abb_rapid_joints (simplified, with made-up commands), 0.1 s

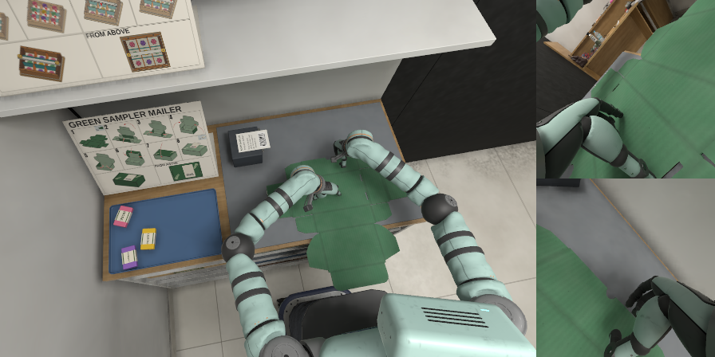R joints 74 26 -48 60 76 -94 69, 643 -103 41, -26 0 -97, 97 0 -26, 24, tips 13 9 91, 15 55 88, 5 37 63. L joints 72 29 -62 76 109 -68 -21, 516 -29 18, 1 0 -100, 0 100 0, 62, tips 12 12 103, 13 -90 103, 5 -37 62. Torso joints 219. Base. Camera 203 239 1060, 37 -7 -93, -18 -98 0
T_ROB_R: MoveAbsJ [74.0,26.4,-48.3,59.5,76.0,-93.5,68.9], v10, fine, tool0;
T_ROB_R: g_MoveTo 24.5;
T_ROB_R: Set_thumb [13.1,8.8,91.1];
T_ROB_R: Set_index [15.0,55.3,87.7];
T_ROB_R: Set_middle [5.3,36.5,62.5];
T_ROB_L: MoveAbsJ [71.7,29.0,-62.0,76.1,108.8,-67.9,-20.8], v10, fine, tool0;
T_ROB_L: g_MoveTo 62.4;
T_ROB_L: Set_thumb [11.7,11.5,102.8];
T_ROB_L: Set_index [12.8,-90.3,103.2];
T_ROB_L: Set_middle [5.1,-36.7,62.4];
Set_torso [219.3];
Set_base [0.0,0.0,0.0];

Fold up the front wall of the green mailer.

T_ROB_R: MoveAbsJ [74.4,24.1,-48.6,53.8,73.9,-89.3,65.1], v300, fine, tool0;
T_ROB_R: g_MoveTo 30.2;
T_ROB_R: Set_thumb [13.0,8.8,91.0];
T_ROB_R: Set_index [13.0,68.3,91.7];
T_ROB_R: Set_middle [5.3,36.8,63.0];
T_ROB_L: MoveAbsJ [70.8,28.2,-62.1,74.6,108.3,-67.4,-22.3], v60, fine, tool0;
T_ROB_L: g_MoveTo 47.5;
T_ROB_L: Set_thumb [14.0,1.8,105.8];
T_ROB_L: Set_index [12.5,-83.4,105.4];
T_ROB_L: Set_middle [5.1,-36.0,62.7];
Set_torso [218.5];
Set_base [0.1,0.0,0.0];
